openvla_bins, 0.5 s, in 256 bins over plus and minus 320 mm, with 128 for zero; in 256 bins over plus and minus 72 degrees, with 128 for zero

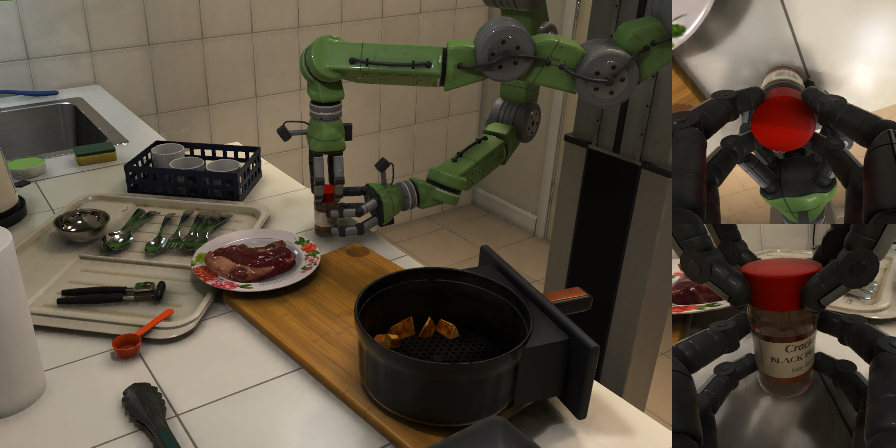R -14 -17 1367, -94 24 -25, -33 -41 85, 41, tips 18 -28 146, 18 29 146, -18 29 146, -18 -28 146. L -19 -63 1344, 0 90 44, -14 -44 89, 25, tips 19 19 146, 18 -22 145, -18 -21 145, -18 20 145. Camera 622, -1 -90 -44

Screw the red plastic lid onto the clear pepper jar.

128 128 128 128 130 129 53 128 128 128 128 129 129 128 129 129 128 128 128 127 125 127 127 137 134 20 127 128 128 128 128 128 128 127 129 128 128 128
